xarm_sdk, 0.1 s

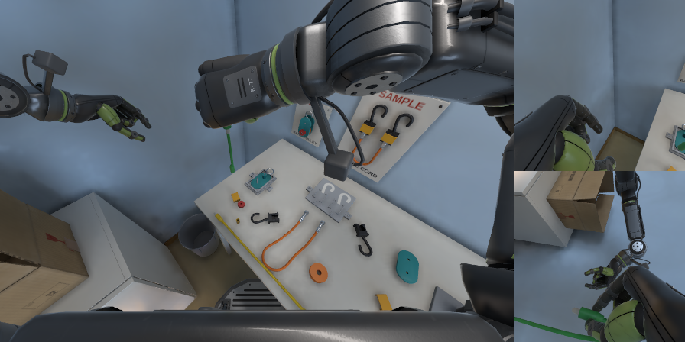R 366 59 1222, 75 26 -61, -33 95 0, 4, tips 17 33 124, 16 58 126, 7 45 63, -10 43 56, -22 42 51. L 471 302 1113, 6 -50 -86, -100 -9 -1, 22, tips 15 -21 124, 15 -73 125, 6 -44 74, -10 -41 66, -21 -39 60. Base. Head 0 50. Camera 100 3 1392, 64 0 -77, 0 -100 0
right.set_servo_cartesian([365.7, 58.9, 1222.5, -179.7, 52.2, -160.7])
right.set_gripper_position(31)
right.move_thumb(17.2, 32.6, 124.3)
right.move_index(15.8, 57.5, 125.6)
right.move_middle(6.5, 44.7, 62.6)
right.move_ring(-10.0, 43.2, 55.9)
right.move_little(-21.9, 42.0, 51.1)
left.set_servo_cartesian([471.5, 302.2, 1112.5, -179.2, -30.3, -85.1])
left.set_gripper_position(193)
left.move_thumb(15.1, -21.3, 124.2)
left.move_index(15.1, -72.7, 125.3)
left.move_middle(6.1, -43.5, 74.0)
left.move_ring(-9.7, -40.7, 65.8)
left.move_little(-21.1, -38.8, 59.9)
base.move(0.0, 0.0, 0.0)
head.move(0.0, 50.1)

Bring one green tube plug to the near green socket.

right.set_servo_cartesian([365.9, 58.0, 1222.5, -179.7, 52.2, -160.8])
right.set_gripper_position(0)
right.move_thumb(17.0, 45.6, 120.3)
right.move_index(17.8, 45.4, 121.7)
right.move_middle(6.5, 44.2, 62.9)
right.move_ring(-10.2, 43.1, 55.6)
right.move_little(-21.5, 42.0, 51.1)
left.set_servo_cartesian([471.7, 301.4, 1112.7, -179.1, -30.3, -85.1])
left.set_gripper_position(195)
left.move_thumb(14.4, -21.3, 123.9)
left.move_index(14.7, -72.4, 125.1)
left.move_middle(5.7, -43.9, 73.5)
left.move_ring(-9.8, -40.8, 65.8)
left.move_little(-21.3, -39.2, 59.5)
base.move(-19.7, -2.7, -5.8)
